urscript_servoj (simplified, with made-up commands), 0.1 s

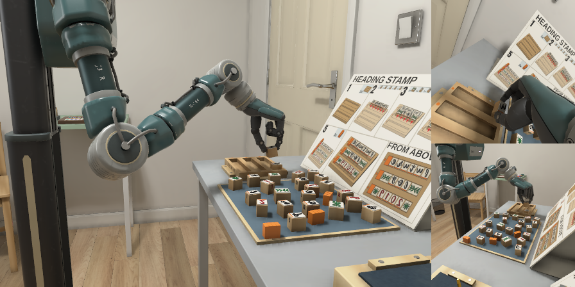R joints 10 22 -24 121 2 -80 32, 505 -108 78, 15 1 -99, 99 -1 15, 10, tips 15 29 124, 15 64 125, 7 45 62, -10 43 55, -22 42 51. Torso joints 728. Base. Camera 196 -936 263, 19 96 -20, 98 -19 0
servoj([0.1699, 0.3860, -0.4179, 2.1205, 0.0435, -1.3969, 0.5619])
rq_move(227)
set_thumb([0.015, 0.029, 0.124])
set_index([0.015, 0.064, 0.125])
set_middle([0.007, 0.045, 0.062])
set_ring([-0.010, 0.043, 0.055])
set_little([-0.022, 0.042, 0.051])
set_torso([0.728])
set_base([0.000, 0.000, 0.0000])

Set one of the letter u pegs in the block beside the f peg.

servoj([0.1763, 0.3698, -0.4369, 2.0925, 0.0248, -1.3672, 0.5612])
rq_move(255)
set_thumb([0.016, 0.050, 0.117])
set_index([0.018, 0.044, 0.118])
set_middle([0.007, 0.044, 0.063])
set_ring([-0.010, 0.042, 0.056])
